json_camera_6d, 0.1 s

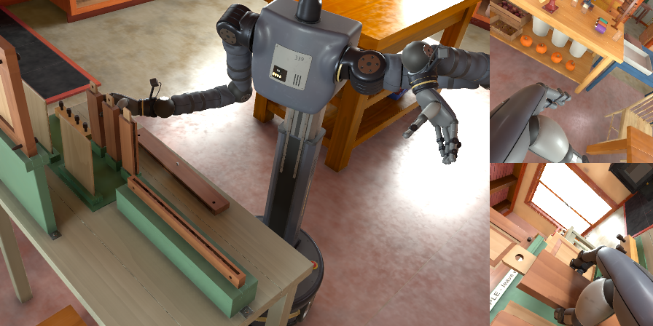R -489 -180 1691, -71 40 -57, -69 -52 50, 53, tips 15 13 124, 24 81 125, 6 81 125, -10 40 59, -21 40 53. L 420 -39 1156, -44 87 -24, -88 -46 -7, 96, tips 15 12 123, 21 -106 124, 4 -106 125, -13 -107 122, -28 -104 102. Base. Camera 1194, 10 -76 -65
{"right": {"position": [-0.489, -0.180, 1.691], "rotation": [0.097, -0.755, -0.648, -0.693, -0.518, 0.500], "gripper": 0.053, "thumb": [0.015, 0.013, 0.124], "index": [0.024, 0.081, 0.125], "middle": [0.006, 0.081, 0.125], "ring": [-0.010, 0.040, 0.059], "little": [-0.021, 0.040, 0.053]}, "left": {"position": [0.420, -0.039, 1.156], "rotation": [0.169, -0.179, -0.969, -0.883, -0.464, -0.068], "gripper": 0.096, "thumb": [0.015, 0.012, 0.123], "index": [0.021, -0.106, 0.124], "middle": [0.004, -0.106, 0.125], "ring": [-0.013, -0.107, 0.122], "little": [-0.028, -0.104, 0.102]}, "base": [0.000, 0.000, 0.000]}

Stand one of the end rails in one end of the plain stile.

{"right": {"position": [-0.488, -0.184, 1.687], "rotation": [0.098, -0.756, -0.648, -0.694, -0.519, 0.500], "gripper": 0.039, "thumb": [0.019, 0.059, 0.109], "index": [0.022, 0.056, 0.120], "middle": [0.006, 0.058, 0.119], "ring": [-0.010, 0.041, 0.057], "little": [-0.021, 0.040, 0.052]}, "left": {"position": [0.420, -0.039, 1.156], "rotation": [0.169, -0.179, -0.969, -0.883, -0.464, -0.068], "gripper": 0.096, "thumb": [0.015, 0.012, 0.123], "index": [0.021, -0.106, 0.124], "middle": [0.004, -0.106, 0.125], "ring": [-0.013, -0.107, 0.122], "little": [-0.028, -0.104, 0.102]}, "base": [0.000, 0.000, 0.000]}
